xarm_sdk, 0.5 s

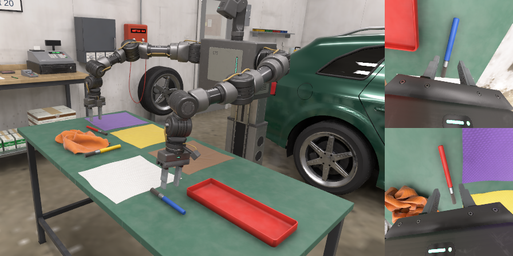R 547 -571 881, 0 0 -100, -99 -14 0, 46. L 698 273 876, 14 0 -99, 99 -3 14, 45. Base. Camera 1303 981 1389, -67 -68 -31, -72 69 5
right.set_servo_cartesian([547.2, -571.1, 881.2, 179.9, 0.1, -82.1])
right.set_gripper_position(355)
left.set_servo_cartesian([698.0, 273.1, 876.1, 172.0, -0.2, 88.0])
left.set_gripper_position(350)
base.move(0.0, 0.0, 0.0)

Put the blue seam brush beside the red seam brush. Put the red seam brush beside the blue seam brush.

right.set_servo_cartesian([547.9, -566.6, 851.5, 179.8, 0.0, -82.9])
right.set_gripper_position(294)
left.set_servo_cartesian([710.8, 265.3, 853.8, 173.3, -0.2, 88.2])
left.set_gripper_position(296)
